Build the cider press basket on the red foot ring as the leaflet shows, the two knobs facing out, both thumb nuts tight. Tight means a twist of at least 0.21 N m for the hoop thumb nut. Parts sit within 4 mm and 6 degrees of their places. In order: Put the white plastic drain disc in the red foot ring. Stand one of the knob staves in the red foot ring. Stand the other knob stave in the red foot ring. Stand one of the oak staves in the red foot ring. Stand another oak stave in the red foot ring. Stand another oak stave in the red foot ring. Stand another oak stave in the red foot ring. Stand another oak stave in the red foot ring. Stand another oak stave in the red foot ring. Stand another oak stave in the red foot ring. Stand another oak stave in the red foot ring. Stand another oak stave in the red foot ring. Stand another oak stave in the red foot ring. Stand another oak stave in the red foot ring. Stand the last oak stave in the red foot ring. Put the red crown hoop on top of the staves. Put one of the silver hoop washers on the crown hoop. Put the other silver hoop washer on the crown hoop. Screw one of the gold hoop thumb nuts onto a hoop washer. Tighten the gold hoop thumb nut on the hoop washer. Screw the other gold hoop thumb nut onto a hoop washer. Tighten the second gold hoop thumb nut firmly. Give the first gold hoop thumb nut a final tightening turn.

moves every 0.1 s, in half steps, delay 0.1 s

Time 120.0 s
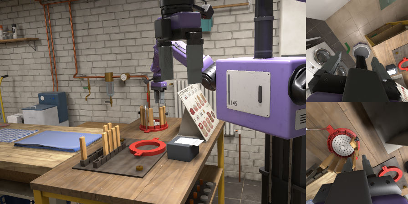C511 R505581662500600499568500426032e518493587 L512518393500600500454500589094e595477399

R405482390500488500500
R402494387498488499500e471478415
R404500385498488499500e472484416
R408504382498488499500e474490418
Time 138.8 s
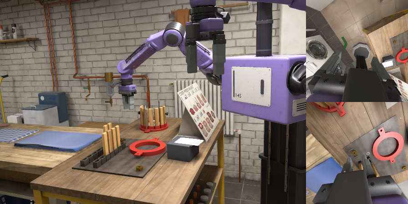C511 R462579613500600500574500433032e525485573 L532518429500600500451500587094e614477438

R453514365499464502500e498522447
R457516365498464499500e498524447
R464516364498466499500
R468514372498468499500
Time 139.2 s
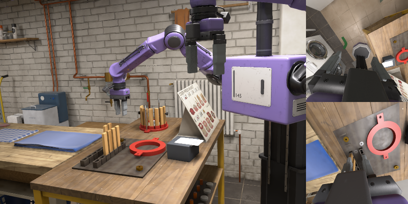C511 R454581592500600500586500449032e524489565 L532518429500600500451500587094e614477438

R475518400499474502500
R484520432499482502500
R493518464
hold
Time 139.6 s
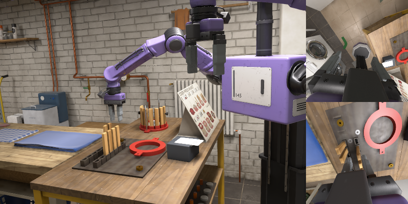C511 R450584576500600500592500461032e524492559 L532518428500600500451500587094e614477438

hold
hold
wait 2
R503510497
R504522495
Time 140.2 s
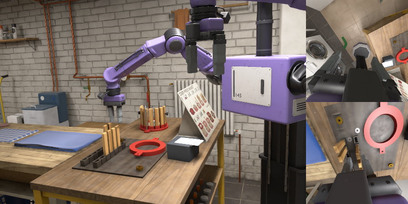C511 R450585575500600500592500462032e524493558 L532518429500600500451500587094e614477438

R504542495
R503556497
R501556498498500499500
R501548498
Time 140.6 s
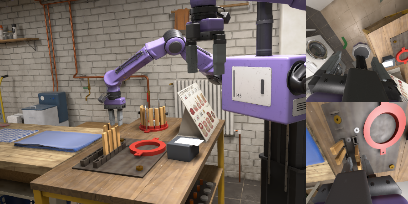C511 R450590574500600500592500462032e522495558 L532518429500600500451500587094e614477438

R500530500
R500514500500500500500
hold
hold
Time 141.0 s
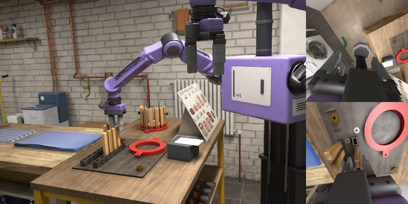C511 R450596574500600499592499462032e520498558 L532518429500600500451500587094e614477438

hold
R500500500500500500468
hold
hold
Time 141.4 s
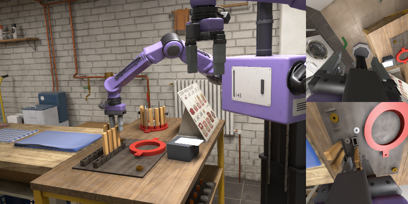C511 R450596574500600499592500462024e520498558 L532518429500600500451500587094e614477438

hold
R502498501
R502484501
R500464500
R499428502
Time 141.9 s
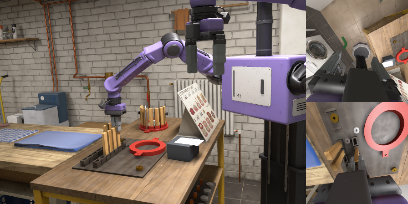C511 R450595574500600499592500462011e521498558 L532518429500600500451500587094e614477438

R503398509e530456503
R511388539500504500500
R521394572500508500500
R528410603500512500500
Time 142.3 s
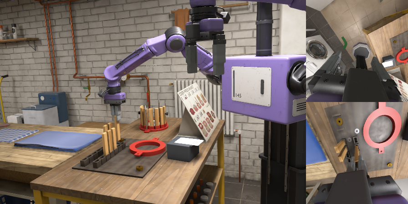C511 R451581577500600499592500461011e525491559 L532518428500600500451500587094e614477438

R533422620501514498500
R535428627501514498500
R534430629501516498500
R535430627501516498500
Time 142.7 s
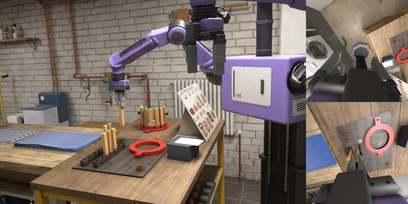C511 R456568595500600499589500455011e529483566 L532518429500600500451500587094e614477438

R537430627500516500500
R536434629500514500500
R537440634500514500500e509484557
R536452637501514498500e503492562
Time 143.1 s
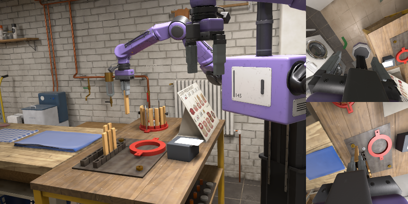C511 R461557615500600499585500447011e532478575 L532518428500600500451500587094e614477438

R537466640503516499500
R538480642503516499500
R540492643502516501500
R540500645500514500500
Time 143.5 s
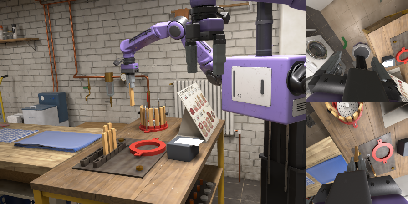C511 R467552637500600499580499440011e532477586 L532518429500600500451500587094e614477438

R540508645500514500500
R540510645500514500500
R540514645502514501500
R540516645502516501500
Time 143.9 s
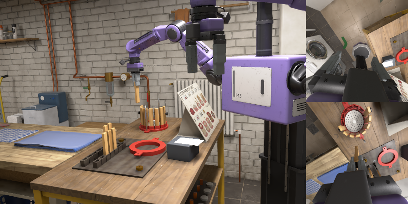C511 R473552660500600498575499434011e531480600 L532518429500600500451500587094e614477438

R538516642502516501500
R539518641502516501500
R536522631502514501500
R526530601502510501500
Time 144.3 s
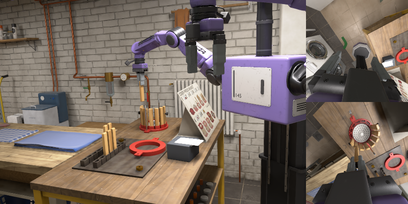C511 R480555682500600499570499428011e531487615 L532518429500600500451500587094e614477438

R517534566
R507528532
hold
hold
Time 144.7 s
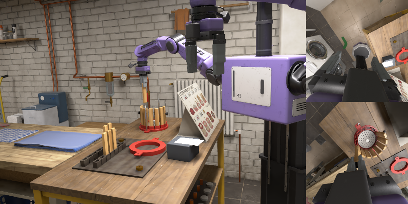C511 R483560693500600499567499426011e531495625 L532518429500600500451500587094e614477438

hold
hold
hold
R500512500500502500500
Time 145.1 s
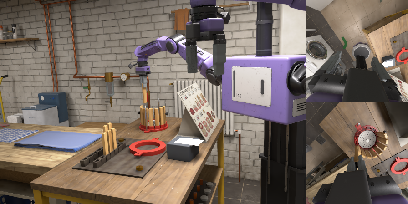C511 R483560693500600499567500426011e531495625 L532518429500600500451500587094e614477438

R498526499
R498556499
R498584499
R500608500
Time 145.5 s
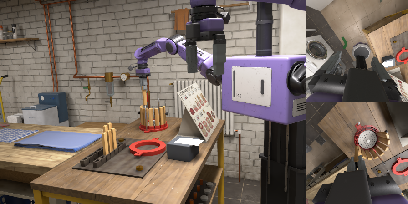C511 R482565693500600499566499425011e530496626 L532518428500600500451500587094e614477438

R500620500
R500616500
R500602500
R501582498
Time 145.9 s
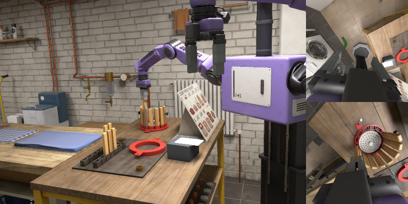C511 R482583693500600499566499425011e528502627 L532518429500600500451500587094e614477438

R501562498
R501548498
R502538501
R502524501
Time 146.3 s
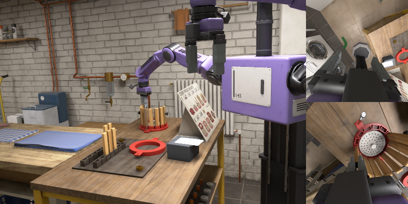C511 R482594693500600499566499425011e526507629 L532518429500600500451500587094e614477438

R502512501
R502506501500500500500
hold
hold
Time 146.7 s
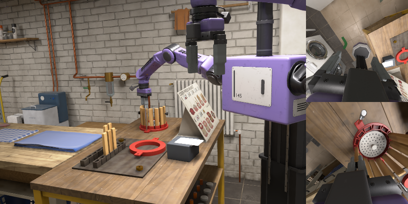C511 R482595692499600500567500425011e526508629 L532518428500600500451500587094e614477438

R499502502500500500500
hold
hold
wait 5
R499500502500500500521
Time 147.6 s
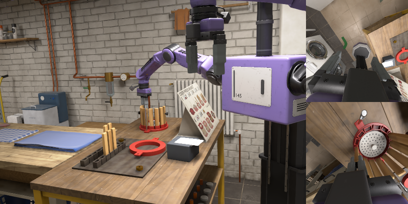C511 R482595693499600499567500425011e526508629 L532518428500600500451500587094e614477438

hold
hold
hold
R501498498
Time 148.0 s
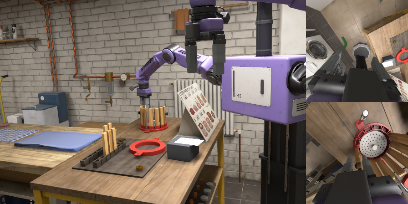C511 R482595693500600499567500425032e526508629 L532518429500600500451500587094e614477438

R501490498
R501476498
R501446498
R499410497
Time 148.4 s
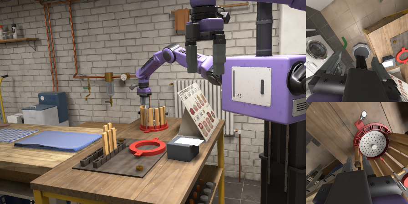C511 R482593693499600499567500425032e526507629 L532518429500600500451500587094e614477438

R495398471499498497500
R482410431499494497500
R473436393501490498500
R464460369500486500500
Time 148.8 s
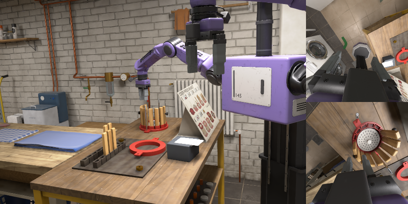C511 R481579687500600499568499426032e527499625 L532518429500600500451500587094e614477438

R460474357500484500500
R461484353498484499500
R462492351498484499500
R462498349498486499500
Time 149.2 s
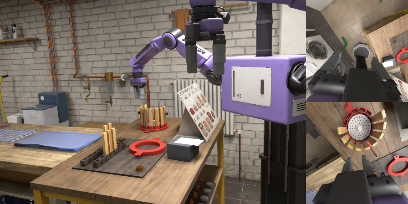C511 R474575666500600500573500432032e526489610 L532518428500600500451500587094e614477438

R462504349500486500500
R460508351500486500500
R460510351500484500500
R460512351498484499500
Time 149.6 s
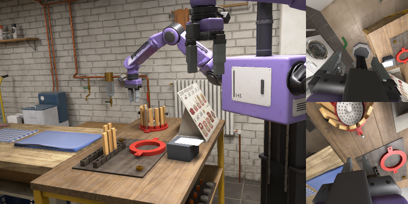C511 R468575643499600500578500438032e526483596 L532518429500600500451500587094e614477438

R461512353498484499500
R461512353498486499500
R461514353498486499500
R461514353500484500500
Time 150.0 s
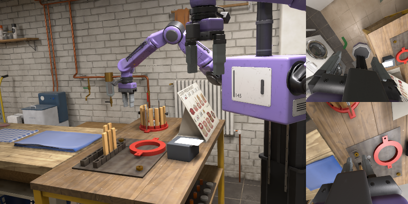C511 R462577620500600500583500445032e526483584 L532518429500600500451500587094e614477438

R461514353500484500500
R461512353500484500500
R461512353498486499500
R461512353498486499500e493530437
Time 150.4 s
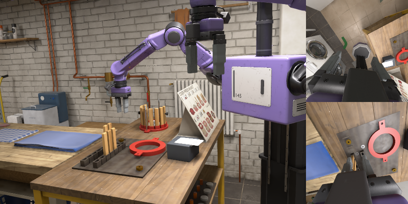C511 R455579597500600500588500452032e525485573 L532518429500600500451500587094e614477438

R461514353498486499500
R462514358500486500500
R468518378499488502500
R477526413499490502500
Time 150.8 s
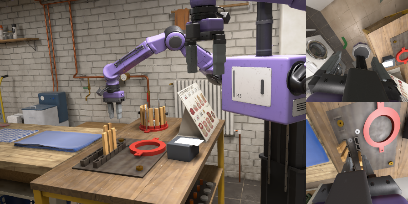C511 R449581574500600500591500459032e524490563 L532518429500600500451500587094e614477438

R489526450
hold
hold
hold
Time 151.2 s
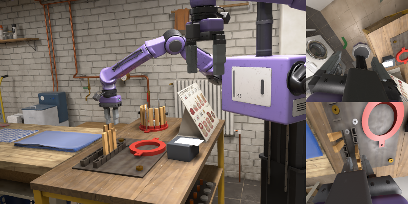C511 R447585565500600500592500462032e523494559 L532518429500600500451500587094e614477438

hold
hold
R498510499
R500522500
R500544500
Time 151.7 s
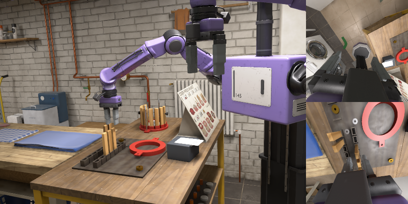C511 R447585565500600500592500462032e523494559 L532518428500600500451500587094e614477438

R500556500
R500556500
R500546500
R500528500
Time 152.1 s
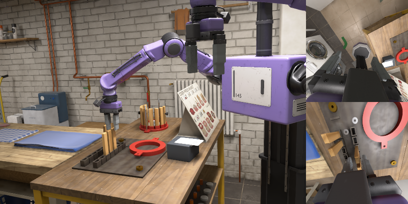C511 R447592565500600500592500462032e520497559 L532518429500600500451500587094e614477438

hold
hold
hold
R500500500500500500468
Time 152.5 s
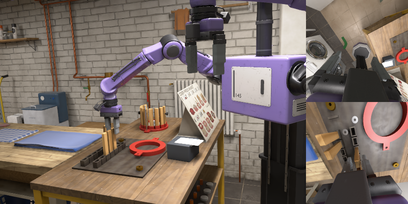C511 R447596565500600500592500462032e519499559 L532518429500600500451500587094e614477438

hold
hold
hold
R500498500
R500484500
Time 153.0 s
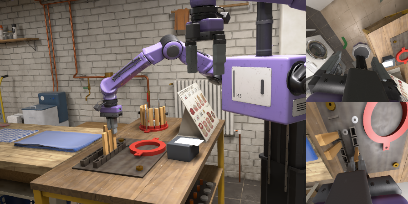C511 R447596565500600500592500462011e519499559 L532518429500600500451500587094e614477438

R500462500
R501426503
R505396512500502500500
R515390545501508498500
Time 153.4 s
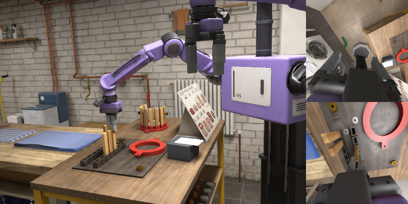C511 R447590565500600500592500462011e521497559 L532518429500600500451500587094e614477438

R527400580499516497500
R536416610499522497500e532444538
R539428626498526499500
R542434631501528498500
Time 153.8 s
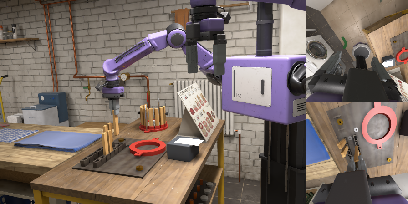C511 R450574577500600499589500454011e526487564 L532518428500600500451500587094e614477438

R544436632501528498500
R546438632501528498500
R546438632503526499500
R545438634502526501500
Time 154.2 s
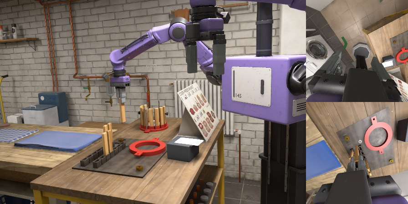C511 R457564598500600499581499442011e531480571 L532518428500600500451500587094e614477438

R545440636500528500500
R545446636500528500500
R544454638501528498500
R545464641501528498500
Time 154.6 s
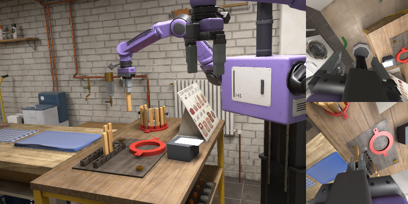C511 R464555619500600499572499430011e534475579 L532518429500600500451500587094e614477438

R547472643501528498500
R546480645502528501500
R548486646502526501500
R548494646502526501500
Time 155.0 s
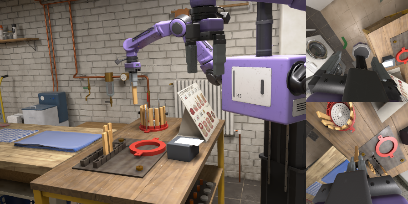C511 R471550641500600499560499420011e535475590 L532518429500600500451500587094e614477438

R548500646501526498500
R548510644501528498500
R546518645503528499500
R547524643502528501500
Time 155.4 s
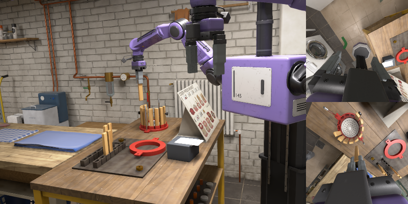C511 R479550664500600498548498412011e535478603 L532518429500600500451500587094e614477438

R547528643502528501500
R547530641502526501500e485566586
R544532632502524501500e488572582
R533538601502518501500e488564563
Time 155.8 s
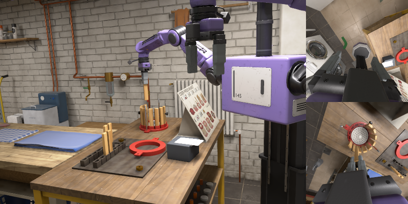C511 R486554686500600498534498406011e534485617 L532518429500600500451500587094e614477438

R519540565502512501500e494544544
R509530530
R505516512
hold
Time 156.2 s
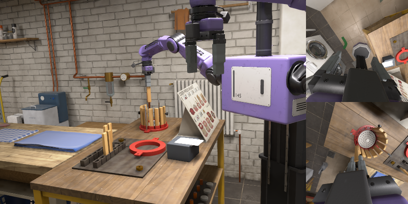C511 R490560697500600499528499404011e532494626 L532518429500600500451500587094e614477438

hold
hold
hold
R498512499
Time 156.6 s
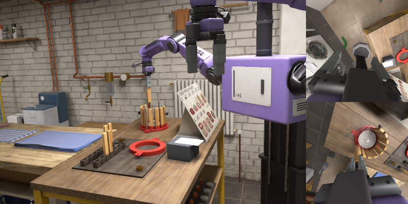C511 R490560697500600499528499404011e532494626 L532518429500600500451500587094e614477438

R499526497
R501556498
R501582498
R501608498
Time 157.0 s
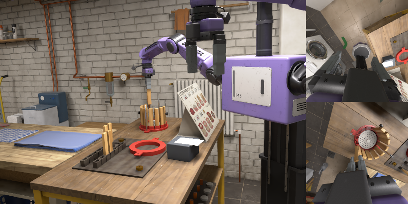C511 R490565697500600499528499404011e532495626 L532518428500600500451500587094e614477438

R500620500
R500614500
R500600500
R501578498
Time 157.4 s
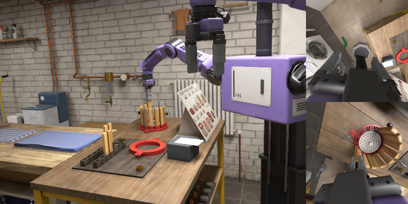C511 R489583697500600499528499404011e529501628 L532518429500600500451500587094e614477438

R501560498
R503548499
R503538499
R502526501
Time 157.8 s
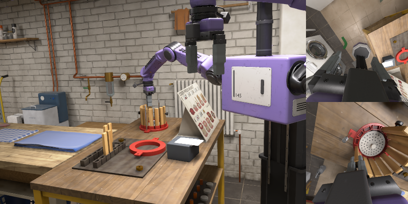C511 R489593697500600499528499404011e528505630 L532518429500600500451500587094e614477438

R502512501500500500500
hold
hold
hold
